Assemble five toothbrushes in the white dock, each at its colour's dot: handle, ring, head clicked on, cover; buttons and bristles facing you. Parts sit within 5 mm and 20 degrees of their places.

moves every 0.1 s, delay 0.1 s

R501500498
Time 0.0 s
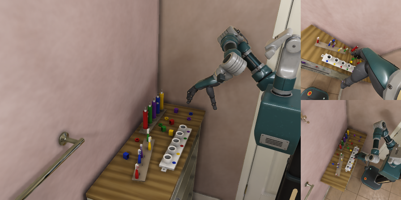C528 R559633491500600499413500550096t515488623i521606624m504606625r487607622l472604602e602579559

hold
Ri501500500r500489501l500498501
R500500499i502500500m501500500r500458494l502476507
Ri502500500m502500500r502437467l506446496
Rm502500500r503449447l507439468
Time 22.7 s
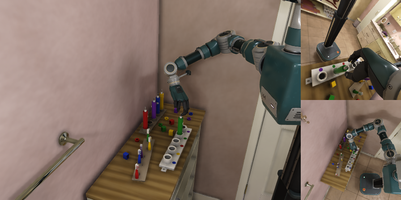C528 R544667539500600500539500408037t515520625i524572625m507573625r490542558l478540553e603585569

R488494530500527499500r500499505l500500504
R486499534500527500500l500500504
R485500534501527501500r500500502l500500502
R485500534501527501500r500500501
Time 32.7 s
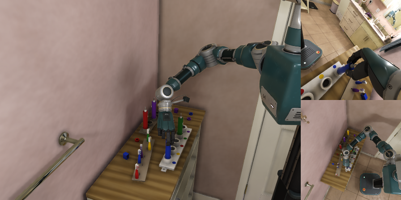C528 R525680489500600498505498400018t515529624i525561626m506564625r490543556l478542551e580600559

R501501499
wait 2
Rt502517495i498490497m500492497
R501500498t501506499i499497499m500497499
Rt500499500i500501500m500501500
R502499498t500499500i500501500m500501500
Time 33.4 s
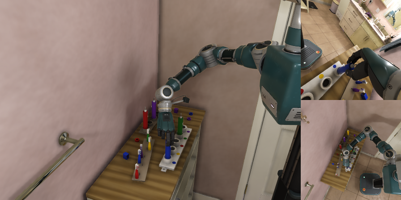C528 R525680489500600498505498400019t515528624i525561626m506564625r490543556l478542551e580600558

R502494499t500499500i500502500m500502500
R501486499t500498500i500502500m500502500
R500471499500501500500t500495500i500507500m500506500r500499501l500499501
R501461501500502500500t500492500i500511500m500509500r500499502
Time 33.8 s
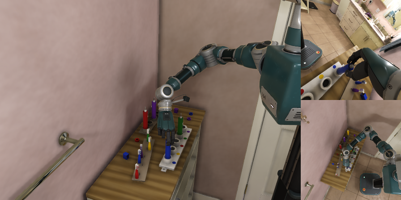C528 R525679489500600498505498400023t515526625i525564626m506566625r490543556l478542551e580600559

R501463509500510500500t500494500i499509500m500506500r500498506l500499504
R501473519500520499500m500503500r500499504
R501486530500525499500r501497504l501499506
R501494538500526499500r500499505
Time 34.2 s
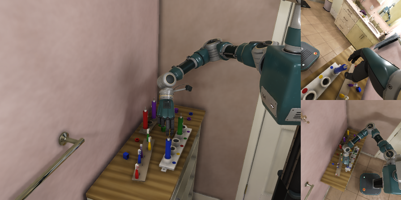C528 R525666492500600498496498400039t515519625i524574626m506574625r490541560l478540553e587593563

R501498542500526499500l501499504
R501500544501527499500r500501503
R501500544501527500500
R501500544501526500500r500500501
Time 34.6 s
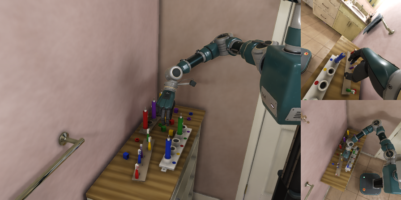C528 R524663510501600497455498410040t515519625i524574626m506574625r490540565l479539559e601588568

R501500543501526500500
R500500543501526500500
R501500543501526500500
R501499544501526499500
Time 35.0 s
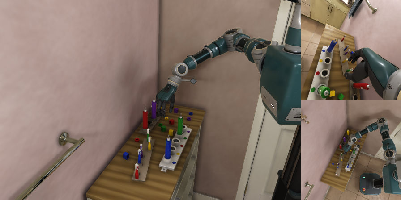C528 R524663528500600498426499433040t515519625i524574626m506574625r490540566l479539559e611582570

R501499544501526499500
R500499544500526500500
R501500543500526500500
R501499543501526500500
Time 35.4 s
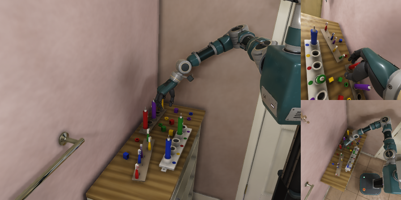C528 R524663545501600498408500460040t515519625i524574626m506574625r490540566l479539559e618578570

R501499543501527500500
R500499543501527500500
R500500543501527500500
R501500544501526500500
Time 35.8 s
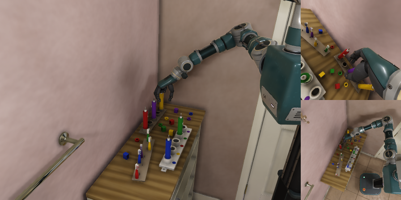C528 R524663565500600499400500501040t515519625i524574626m506574625r490540566l479539559e621576570

R501500544501526500500
R501499543500527499500
R500499543500527500500
R500499543501526500500
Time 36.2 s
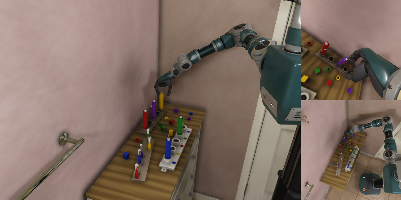C528 R523664582500600499405500532040t515519625i524574626m506574625r490540566l479539559e620577570

R501500543501526500500
R501500543501526500500
R501502540501525500500
R501504534501522500500
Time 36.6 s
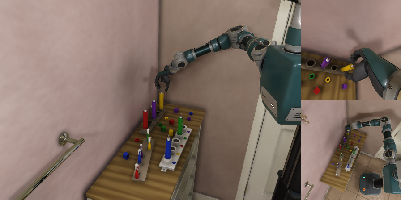C528 R523664602500600499427501568040t515519625i524574626m506574625r490540566l479539559e616580570

R501507523501515500500
R501509512501509500500
R501506504e491503500
R501502499e494500500
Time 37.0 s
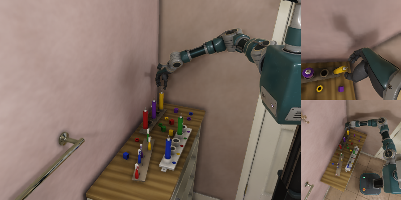C528 R523667613500600500445500583040t515519625i524574626m506574625r490540566l479539559e610584570

hold
hold
hold
R501506499t500503500i500497500m500498500
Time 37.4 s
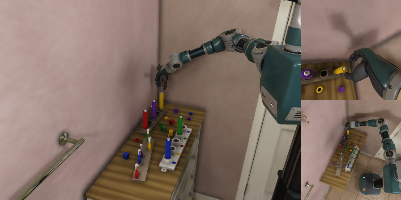C528 R523667614500600500446500584040t515519625i524574626m506574625r490540566l479539559e609583570

R501514499t500507499i500496499m500497499
R501524498t500502500i500498500m500498500
R501529498
R502527499
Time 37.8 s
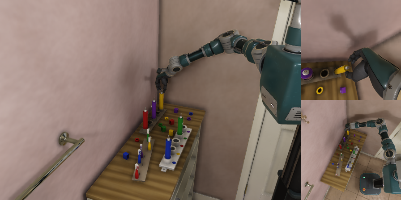C528 R523673614500600500445500584033t515523624i524571625m506572625r490540566l479539559e607585569

R502519499
R501509499
R501503498
hold
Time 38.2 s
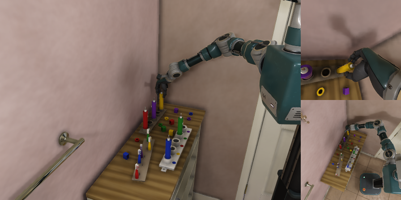C528 R523682614500600500445500584035t515522625i524572626m506572625r490540566l479539559e604589568

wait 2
Rt500503500i500496500m500497500
Rt500505500i500494500m500495500
Rt500505500i500493500m500495500
Rt500505500i500493500m500495500
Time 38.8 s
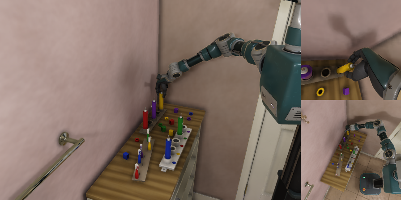C528 R523682614500600500445500584028t515525625i524568626m506568625r490540566l479539559e603589568

Rt500505500i500493500m500495500
Rt500502500i500493500m500495500
Ri500497499m500499499
Rt501510497i499495498m500497498r500500499
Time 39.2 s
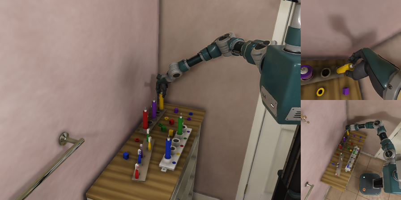C528 R523682614500600500445500584021t515526625i524562627m506564626r490540566l479539559e604589568

Rt502520494i498492497m500494497r500500497l500500498
Rt502524492i498488496m500491497l501500497
R502498498r500500497
R502492498i498487495m499490496r500500497l501501497
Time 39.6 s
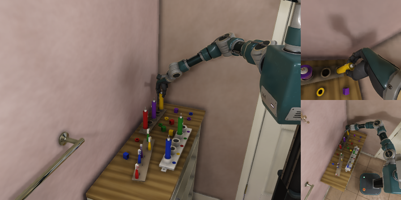C528 R523682614500600500445500584019t515529624i524562626m507564625r490540563l479539557e603589568

R501484497500499500500r500500497
R501476494500492500500t503522493i497487496r500500497l500500498
R502473488500484500500r500501497l500500498
R503478479500476500500
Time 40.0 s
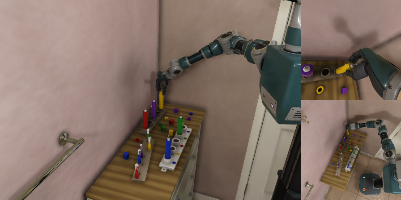C528 R523675613500600500440500580019t515529624i524562626m506563625r490540560l479540554e606586569

R503487468500471500500r500501498l500501498
R503494461500468500500
R503497458500468500500
R503498457499468500500r500501499l500501499
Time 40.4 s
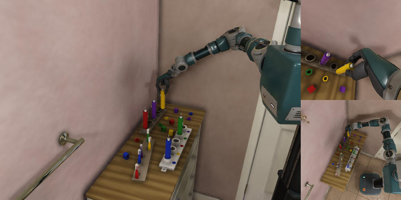C528 R524671601500600501413500549019t515529624i524562626m506563625r490541558l479541552e614581570

R504498457499468500500
R504498458500468500500
R504498457500468500500r499501499
R504498456499468500500
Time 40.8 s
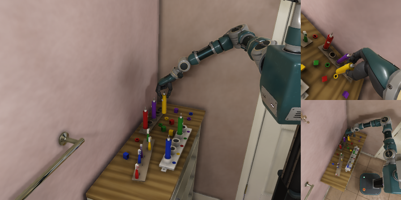C528 R525670584500600501400500507019t515529624i524562626m506563625r490542557l478541551e618579570

R503498457499468500500
R503498457500468500500
R503497457500468500500
R504497457499467500500
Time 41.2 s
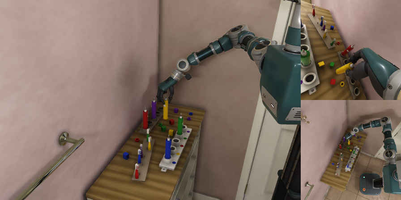C528 R526670568500600501407501463019t515529624i524562626m506563625r490542556l478542551e618579570

R503497457499468500500
R504498458500468500500
R504498458500468500500
R504498459500468500500
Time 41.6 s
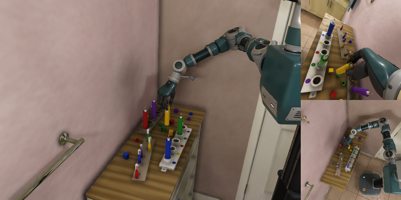C528 R527669553500600500429500430019t515529624i524562626m506563625r490542556l478542551e614581570

R503498458500468500500e478509499
R503498458500468500500e476509497
R503497458500468500500e473509496
R505499459500469499500e473509495
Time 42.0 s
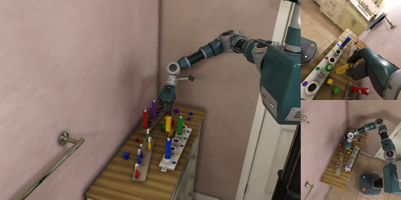C528 R529669534500600501472500404019t515529624i524562626m506563625r490542556l478542551e606585569

R504498459499469500500
R504498458499469500500
R503498458500469500500
R503501461500470500500
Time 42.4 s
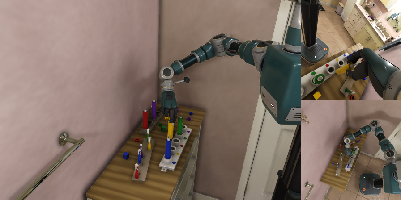C528 R530668518500600500516500401019t515529624i524562626m506563625r490542556l478542551e595589567

R503504466500473500500
R503507476500481500500
R503508486500488500500e485505493
R503506494e491501496
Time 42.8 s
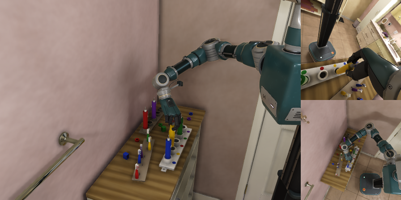C528 R531670506500600500546500411019t515529624i524562626m506563625r490542556l478542551e583593562

R501502498
hold
hold
R501501499500499499500
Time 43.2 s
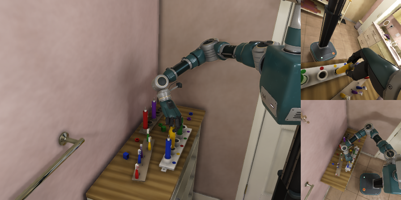C528 R531672505500600500550500413019t515529624i524562626m506563625r490542556l478542551e581593561

R501503499500499498500
R501506499i497486495m500491497r500501499
R501507499
R501510499
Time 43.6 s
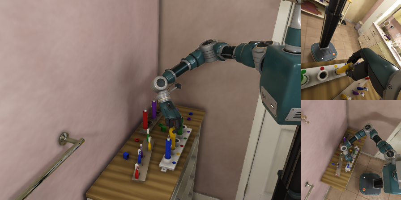C528 R531674505502600500551499414019t515529624i524562626m506563625r490543556l478542551e580594560

R501511499
R502512499
R501510499
R501508499
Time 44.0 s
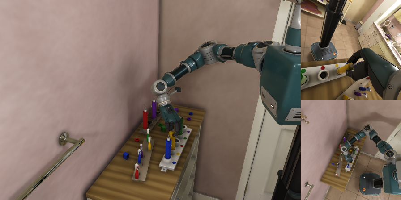C528 R531679505502600500551499414019t515529624i523562626m506563625r490543556l478542551e579596559

R501505499
hold
R501501499
hold
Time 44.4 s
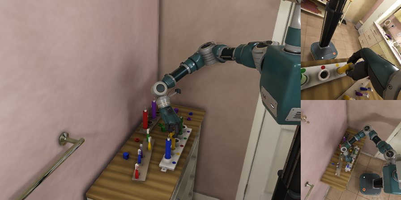C528 R531680505502600500551499414019t515529624i523562626m506563625r490543556l478542551e579597559

hold
Rt502517495i499489496m500494497
R501500499t501506499i500496499m500498499
Rt500499500i500501500m500501500
R502498499t500499500i499501500m500501500
R502493499t500499500i499502500m500502500
R501484499t500498500i499502500m500502500
R501469498500501500500t500495499i500507499m500505500r500499501l500499501
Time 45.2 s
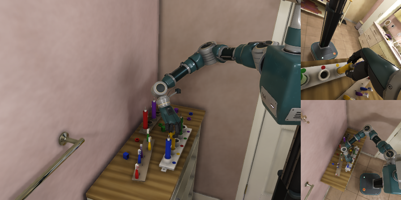C528 R531680505502600500551499414023t515526625i523564626m506565625r490543556l478542551e579597559

R500458500500504500500t500491499i500511499m500509500r500499502l500499504
R496463506500514500500t500494500i501509499r500498506l500499503
R491476515501524500500t500497500i501504500r500499504l501499505e521486511
R486489524501530500500l501499504e521487510
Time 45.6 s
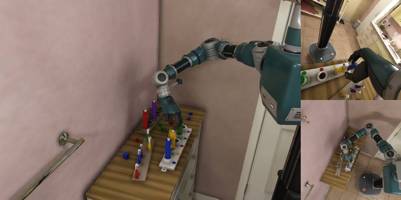C528 R531667506501600500547499412037t515520624i523572625m506572625r490542557l478540553e583592562

R482495529501531500500t500501500r500498503l501499504
R480499532500531500500r500498503
R479500532500531501500r500499503
R479500532501531501500l500500501
